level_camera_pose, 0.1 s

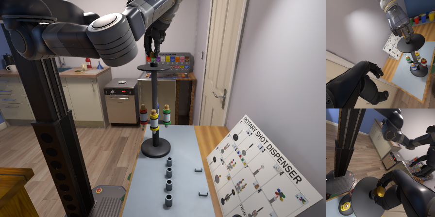R -41 74 702, 0 100 0, -60 0 80, 22, tips 16 28 124, 24 64 125, 6 66 125, -10 43 56, -22 42 51. L -42 33 952, 0 100 0, -80 0 60, 44, tips 15 -17 124, 23 -76 125, 7 -76 125, -10 -40 66, -22 -39 60. Base. Camera 565, 0 42 91, 100 0 0
R490518425500600500440500580022t500500500i500500500m500500500r500500500l500500500 L489508488500600500420500560044t500500500i500500500m500500500r500500500l500500500 B500500500

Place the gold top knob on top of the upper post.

R490519425500600500440500580007t501522493i498492497m500487495
